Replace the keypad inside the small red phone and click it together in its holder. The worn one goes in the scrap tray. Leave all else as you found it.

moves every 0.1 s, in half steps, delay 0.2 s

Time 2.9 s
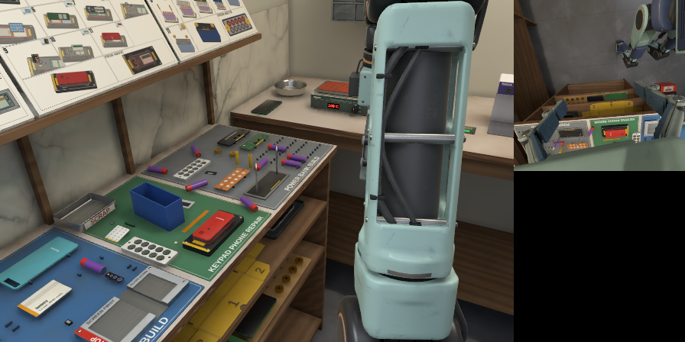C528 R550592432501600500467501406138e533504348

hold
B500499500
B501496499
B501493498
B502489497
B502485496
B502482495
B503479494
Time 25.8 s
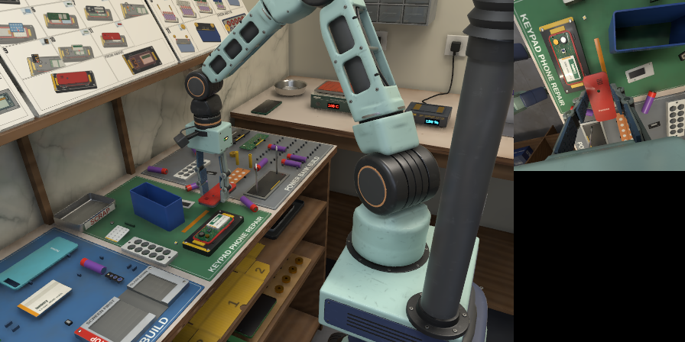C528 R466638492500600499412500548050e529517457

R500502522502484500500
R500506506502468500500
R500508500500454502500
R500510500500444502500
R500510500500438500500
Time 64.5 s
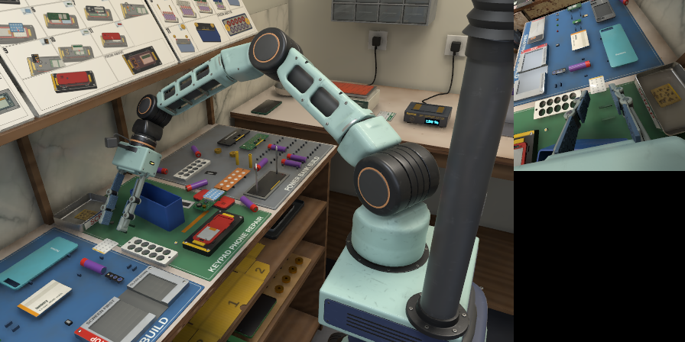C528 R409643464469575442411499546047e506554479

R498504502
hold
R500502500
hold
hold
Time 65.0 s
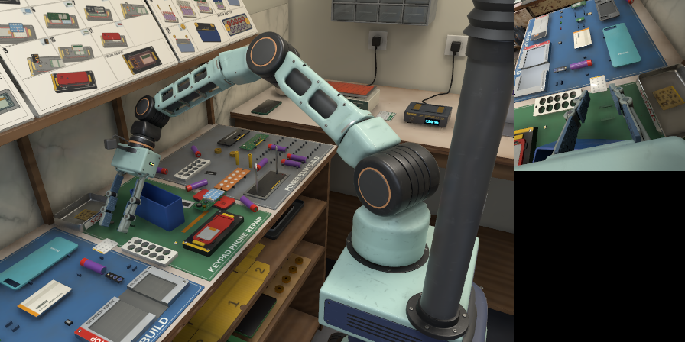C528 R409644464470575441411500546047e505555479

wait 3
R495502486e502502502
R488506471500504500500
R483508461500508500500
R481508459500508500500
R485512469
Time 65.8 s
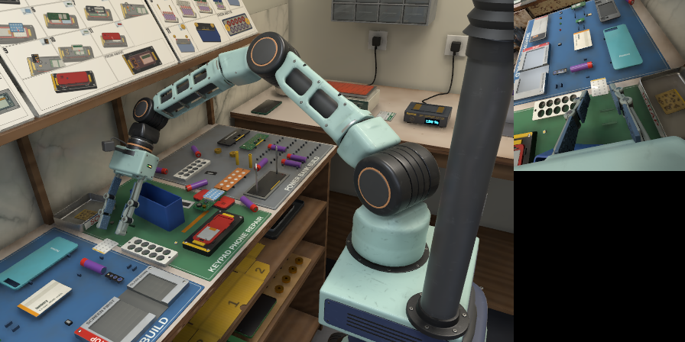C528 R407645460468575442412500547047e505554478

R490518481500502500500
R495518492
R500514498
R500510500
hold
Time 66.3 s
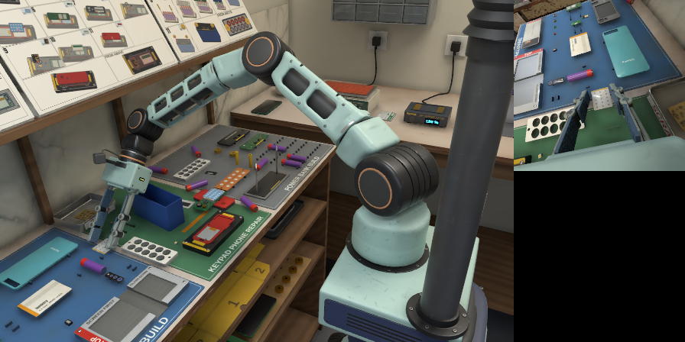C528 R404648454466575443413500550047e503555477

R500504500
hold
R500504500500502500490
R500504500500502500490
R500504500500500500490
hold
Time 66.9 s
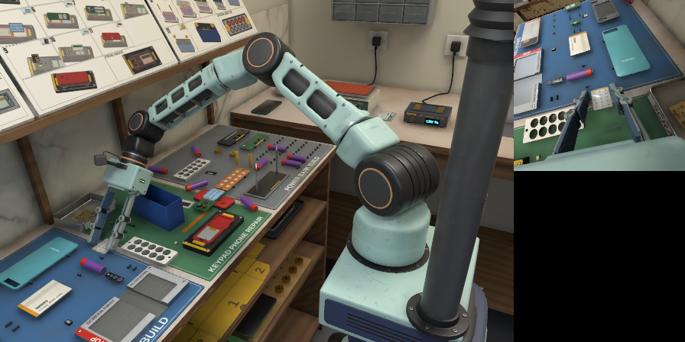C528 R404649454466575443414499551042e503555477

hold
hold
R500502500502500500508
R500494500
R500482500500500500500
R500472500
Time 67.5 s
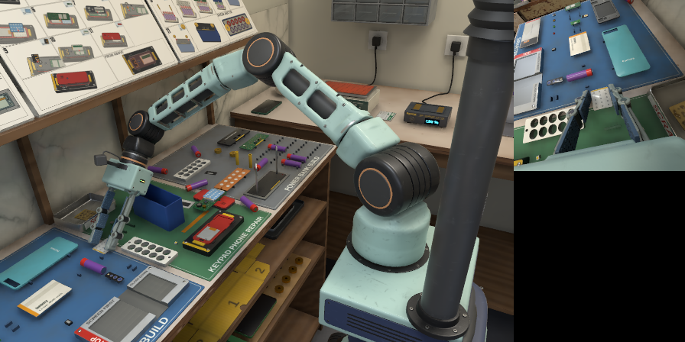C528 R404649454466575443414499551041e503554477

R502468500
R516468499
R534468497
R560476495
R581484489
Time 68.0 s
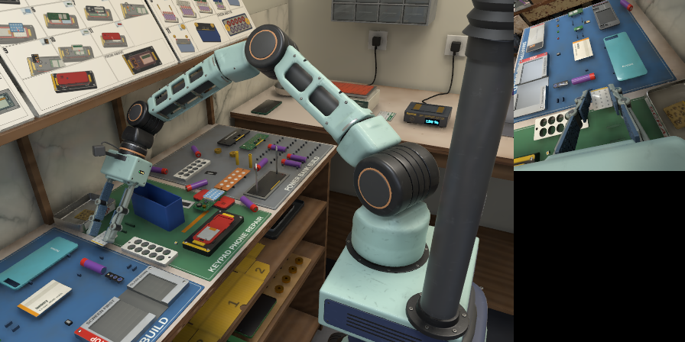C528 R406641454466575443414499551041e508548476

R597492488e573454510
R602498490e573460508
R602500490500496498500e568464502
R600500490
R602500494
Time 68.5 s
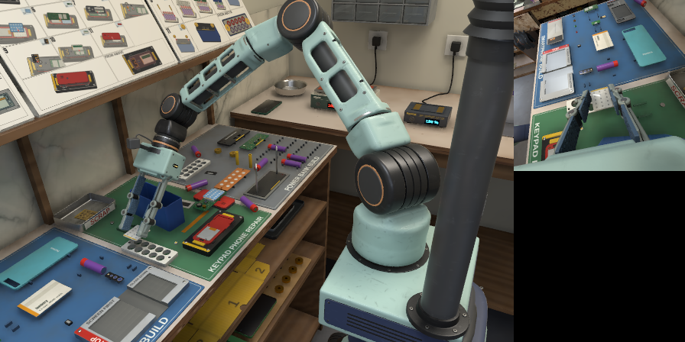C528 R430638451465575444414498551041e527535477

R602500500498498498500
R601500510
R592500523
R575500540498496498500
R555502556e537506511
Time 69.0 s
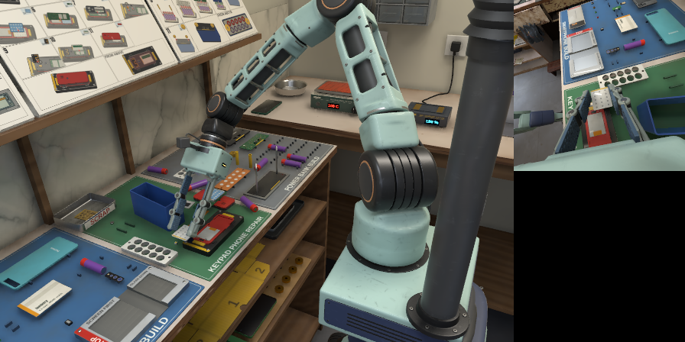C528 R458638452466575443414499550041e546526474

R536508567
R526512568500498500500
R514518547
R508520525
R503516510
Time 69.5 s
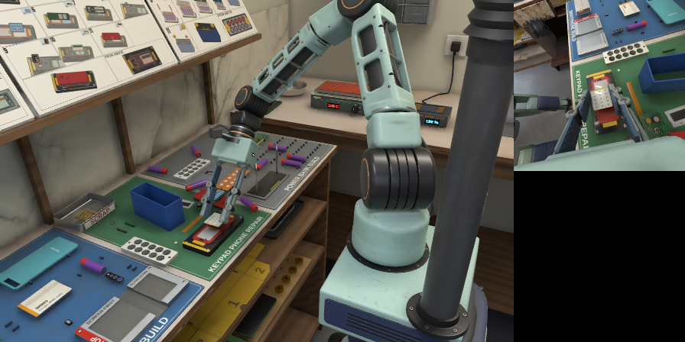C528 R470640467467574442412499548041e552530479

R500508504
R498504500
R500504500
hold
hold
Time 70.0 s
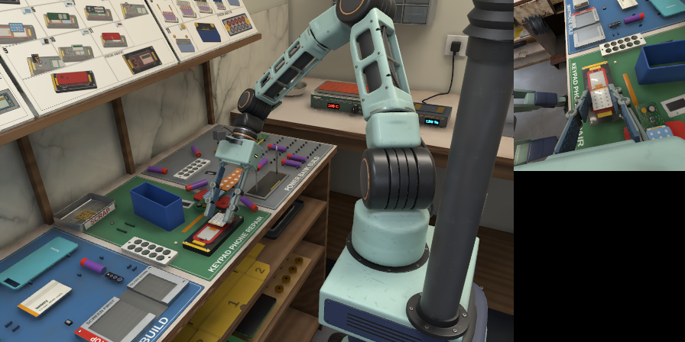C528 R471643469467575442412499548041e552532480

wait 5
R498506500
R498510498
R500510498500502500500
R500508500
hold
